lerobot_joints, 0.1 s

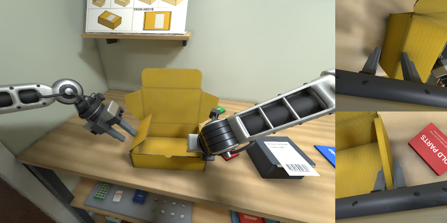R joints 113 28 -128 124 -126 65 -69, 447 -116 826, 56 -4 -82, -7 -100 0, 9. L joints 102 55 -107 106 -65 53 -140, 456 136 880, 11 -55 -83, -5 -83 55, 41. Torso joints 306. Base. Head 0 34. Camera 127 0 1198, 83 0 -56, 0 -100 0
{"right_j1.pos": 112.6, "right_j2.pos": 28.4, "right_j3.pos": -127.9, "right_j4.pos": 124.0, "right_j5.pos": -125.6, "right_j6.pos": 64.7, "right_j7.pos": -68.9, "right_grip.pos": 8, "left_j1.pos": 101.9, "left_j2.pos": 54.9, "left_j3.pos": -106.8, "left_j4.pos": 105.6, "left_j5.pos": -64.8, "left_j6.pos": 52.6, "left_j7.pos": -139.8, "left_grip.pos": 38, "t1.pos": 305.9, "forward.pos": 0.0, "left.pos": 0.0, "turn_left.pos": 0.0, "pan.pos": 0.0, "tilt.pos": 34.0}

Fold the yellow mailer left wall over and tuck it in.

{"right_j1.pos": 111.0, "right_j2.pos": 27.9, "right_j3.pos": -128.8, "right_j4.pos": 123.4, "right_j5.pos": -128.0, "right_j6.pos": 64.5, "right_j7.pos": -67.4, "right_grip.pos": 7, "left_j1.pos": 105.3, "left_j2.pos": 49.7, "left_j3.pos": -109.5, "left_j4.pos": 105.9, "left_j5.pos": -67.2, "left_j6.pos": 52.5, "left_j7.pos": -133.7, "left_grip.pos": 30, "t1.pos": 303.3, "forward.pos": 0.0, "left.pos": -0.1, "turn_left.pos": 0.0, "pan.pos": 0.0, "tilt.pos": 34.0}
